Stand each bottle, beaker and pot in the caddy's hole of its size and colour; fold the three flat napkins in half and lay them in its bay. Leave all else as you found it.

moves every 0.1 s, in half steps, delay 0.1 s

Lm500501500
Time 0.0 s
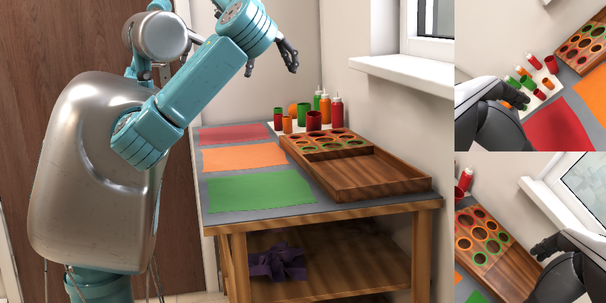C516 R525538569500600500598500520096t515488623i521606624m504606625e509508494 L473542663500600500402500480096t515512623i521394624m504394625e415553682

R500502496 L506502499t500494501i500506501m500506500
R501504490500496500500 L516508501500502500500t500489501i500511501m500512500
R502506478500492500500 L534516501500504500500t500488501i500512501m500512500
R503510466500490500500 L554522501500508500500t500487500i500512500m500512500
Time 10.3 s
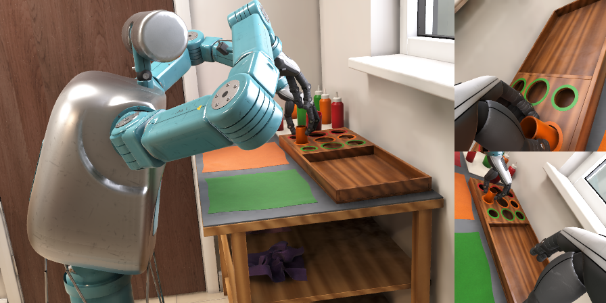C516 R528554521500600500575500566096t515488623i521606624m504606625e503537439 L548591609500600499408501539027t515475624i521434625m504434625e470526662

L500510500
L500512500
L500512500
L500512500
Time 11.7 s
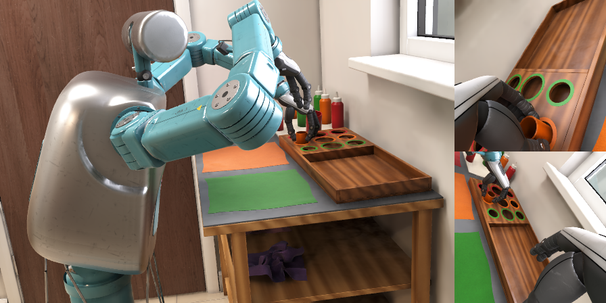C516 R528554521500600500575500566096t515488623i521606624m504606625e503537439 L548594609500600499408501539027t515476624i521434625m504433625e471527662

Lt500494499i500504499m500502499
Lt500501500i500499500m500499500
Lt500501500
Lt500502500i500498500m500498500
Lt500502500i500498500m500498500
Lt500504500i500495500m500495500
Lt500509500i500489500m500490500
Li500490500m500490500
Li500493500
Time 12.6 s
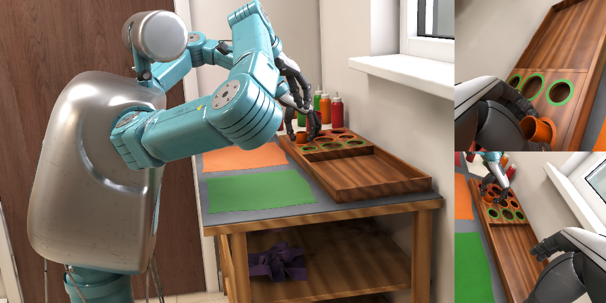C516 R528554521500600500575500566096t515488623i521606624m504606625e503537439 L548595609500600499408501539044t515483625i521425625m504425625e471527662

Lt500502500
hold
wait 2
L500490500t500501500i500498500m500499500
L498476500
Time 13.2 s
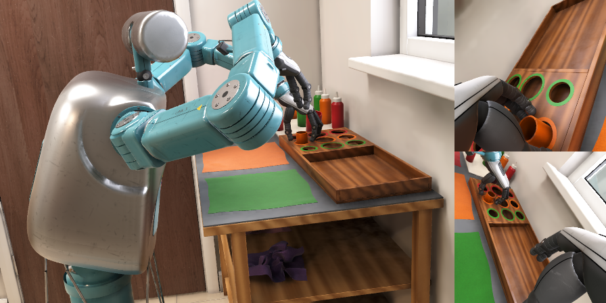C516 R528554521500600500575500566096t515488623i521606624m504606625e503537439 L548594609500600499408501539052t515487625i521420625m504420625e470527662

L498456504i500499500
L499444510500498500500
L496450526500496500500
L494468547502492500500
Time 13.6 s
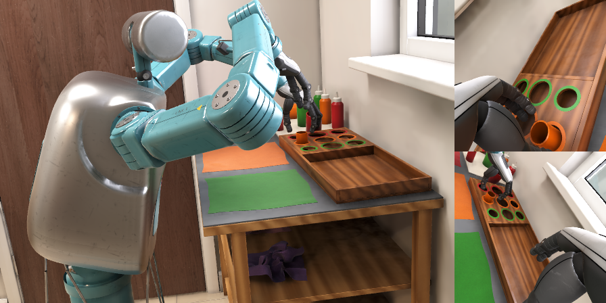C516 R528554521500600500575500566096t515488623i521606624m504606625e503537439 L548585610501600499408501539054t515488625i521419625m504419625e467524663

L492484565502490500500
L490494573500488502500
L489498577500488502500
L489498579500488500500
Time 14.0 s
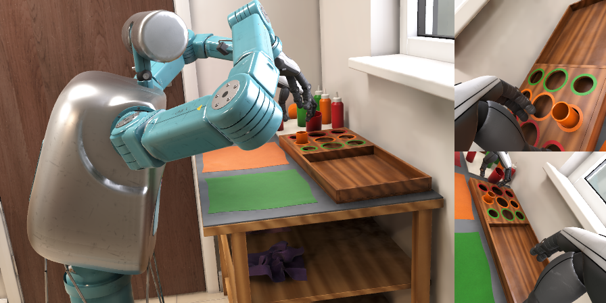C516 R528554521500600500575500566096t515488623i521606624m504606625e503537439 L546582624500600500405500531054t515488625i521419625m504419625e459526669

L489500579500488500500
L489500579500488500500
L489500579502486500500
L487500579502486500500
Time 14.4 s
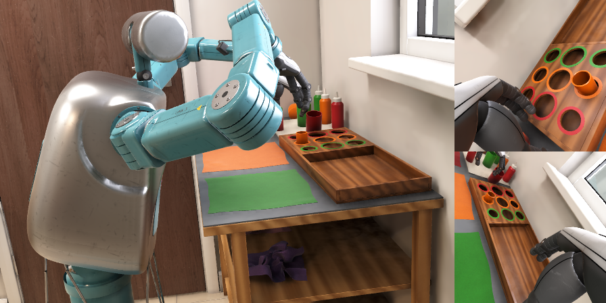C516 R528554521500600500575500566096t515488623i521606624m504606625e503537439 L543582641500600499403501523054t515488625i521419625m504419625e452530674

L489500579500488500500
L489500579500488502500e475524516
L489500579500488502500
L489500579500486500500
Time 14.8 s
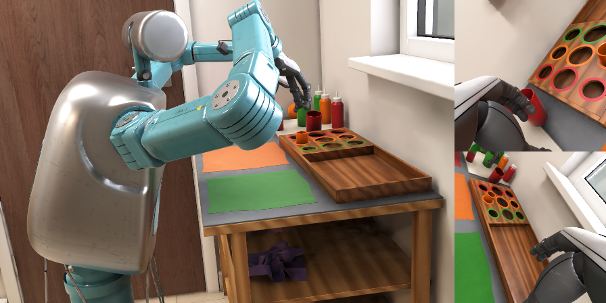C516 R528554521500600500575500566096t515488623i521606624m504606625e503537439 L541582658500600500401500514054t515488625i521419625m504419625e446534678

L489498577502486500500
L489502575502488500500
L492510567500490500500
L493518555500492500500
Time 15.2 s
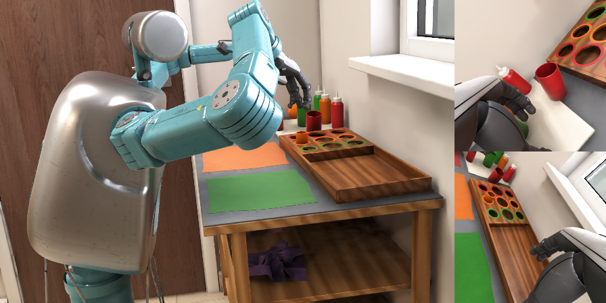C516 R528554521500600500575500566096t515488623i521606624m504606625e503537439 L539582674500600500400500505054t515488625i521419625m504419625e442537679

L495520535502494500500
L497516516
hold
L500502502
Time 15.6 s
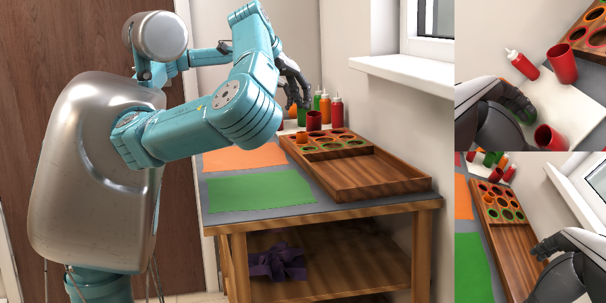C516 R528554521500600500575500566096t515488623i521606624m504606625e503537439 L538585681500600500400500501054t515488625i521419625m504419625e442539680

hold
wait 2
L500504500
L500510500
L500520500
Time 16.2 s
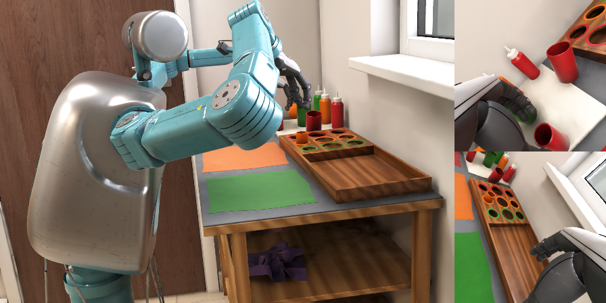C516 R528554521500600500575500566096t515488623i521606624m504606625e503537439 L538586681500600501400500501054t515488625i521419625m504419625e442539680

L500528498
L500532498498498500500
L500530500
L500524500
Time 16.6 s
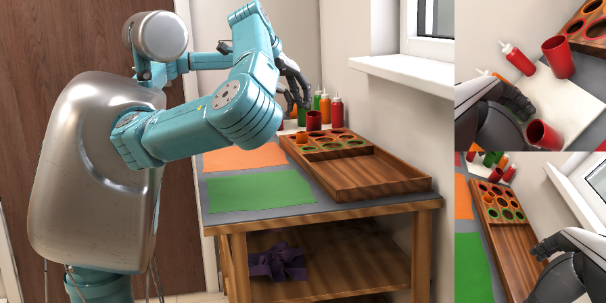C516 R528554521500600500575500566096t515488623i521606624m504606625e503537439 L538592681500600500400500500054t515488625i521419625m504419625e442541680

L500516500
hold
hold
Lt500497500i500503500m500503500
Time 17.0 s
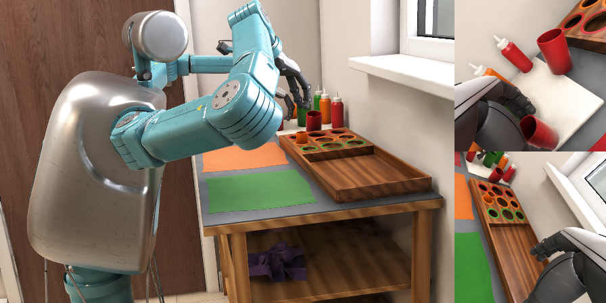C516 R528554521500600500575500566096t515488623i521606624m504606625e503537439 L538595681500600500400500500054t515488625i521419625m504419625e442541680

Lt500495500i500505500m500505500
Li500505500m500505500
Lt500495500i500505500m500505500
Lt500496500i500505500m500505500
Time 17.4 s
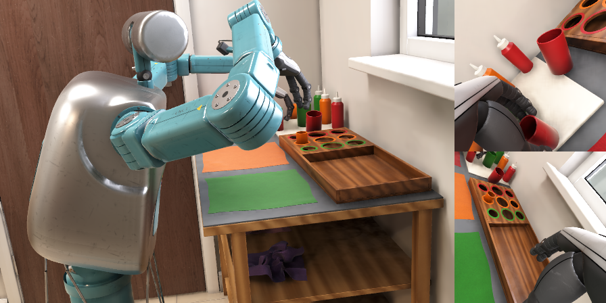C516 R528554521500600500575500566096t515488623i521606624m504606625e503537439 L538595681500600500400500500043t515483625i521424625m504425625e442541680

Lt500496500i500505500m500505500
Lt500496500i500505500m500505500
Lt500495500i500505500m500505500
Lt500495500i500505500m500505500
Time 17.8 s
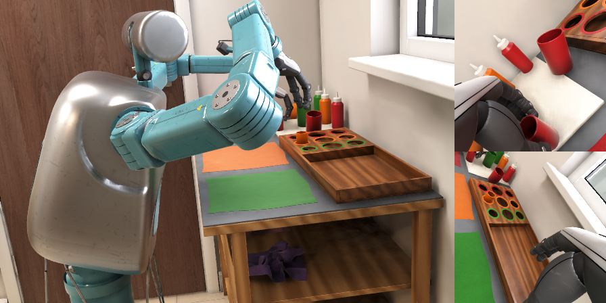C516 R528554521500600500575500566096t515488623i521606624m504606625e503537439 L538594681500600500400500500032t515478625i521431625m504431625e442541680

Lt500495500i500505500m500505500
Lt500500499i500505500m501500500
Lt500495499i500502499m500501499
Lt501489497i499505498m500503498
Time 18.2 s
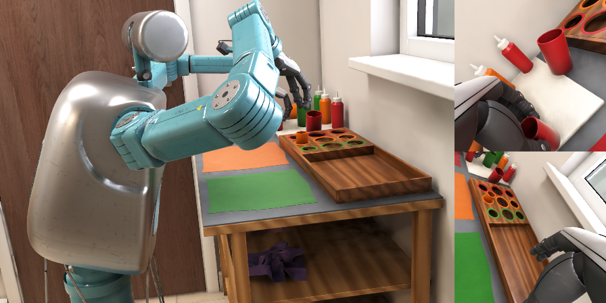C516 R528554521500600500575500566096t515488623i521606624m504606625e503537439 L538594681500600500400500500029t515478624i521434626m504433625e442541680

Lt501484497i499507498m500505499
Lt501488497i500506498m500504499
Lt501489498
Li500507498
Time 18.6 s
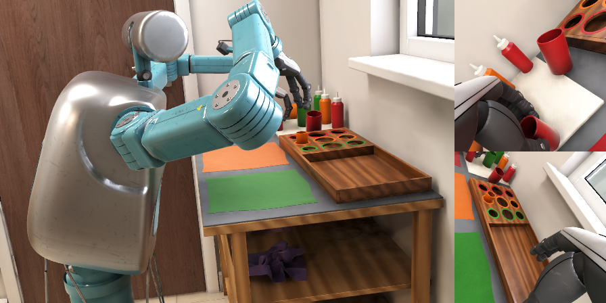C516 R528554521500600500575500566096t515488623i521606624m504606625e503537439 L538595681500600500400500500027t515475624i522433625m504433625e442541680

hold
hold
L500490500t501488497i499507498m500505498
L500476500
L500456498t501487497i499508498
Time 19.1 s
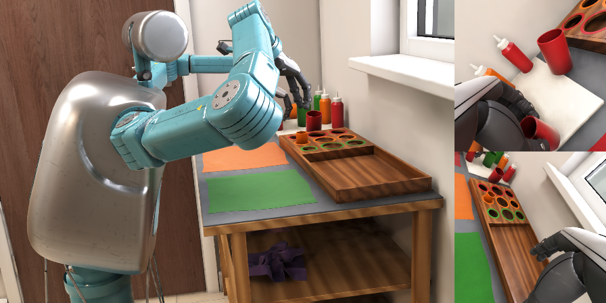C516 R528554521500600500575500566096t515488623i521606624m504606625e503537439 L538593681500600500400500500027t515475624i521434625m504433625e442540680

L501442492500502502500
L504446476500504502500
L506462457500506500500t501486497
L509480439500508500500i500509498
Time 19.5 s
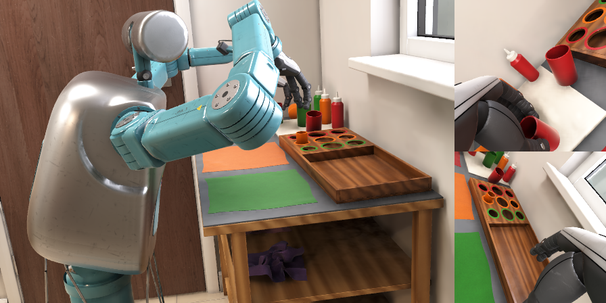C516 R528554521500600500575500566096t515488623i521606624m504606625e503537439 L538583677500600500400500502027t515475624i521434625m504433625e443536679

L510490427500508500500
L511498421500510500500e519490492
L511500419500510500500t501485496
L511500419500510500500m501505498
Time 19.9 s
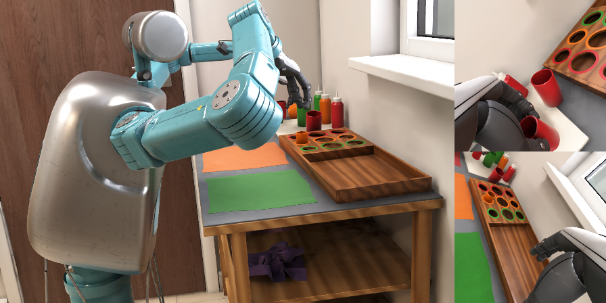C516 R528554521500600500575500566096t515488623i521606624m504606625e503537439 L540581662500600500400500509026t515475624i521434625m504433625e446533677

L511498419498510500500
L511498419498510500500
L511500421500510500500
L511500421500510500500
